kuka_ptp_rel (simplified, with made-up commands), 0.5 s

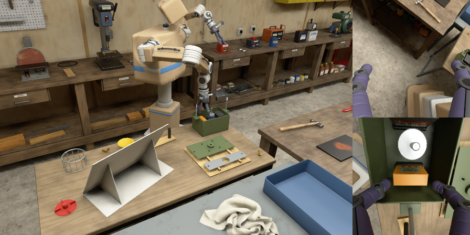R joints 99 14 -124 108 -59 -4 -138, 348 -165 122, 6 -3 -100, 75 -66 6, 68, tips 0 -42 146, 0 42 146. L joints 66 121 -31 140 -59 24 -131, 294 429 434, 65 -19 -73, -2 -97 24, 126, tips 0 75 146, 0 -74 147. Torso joints 670. Base. Camera 747 -1579 924, -33 80 -49, 92 39 1

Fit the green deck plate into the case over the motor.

R: PTP_REL {A1 3.87, A2 15.04, A3 1.35, A4 6.24, A5 6.54, A6 -8.67, A7 -3.10}
R: GRIP(69.4)
L: PTP_REL {A1 -0.01, A2 -0.02, A3 -0.07, A4 -0.06, A5 0.00, A6 -0.02, A7 -0.08}
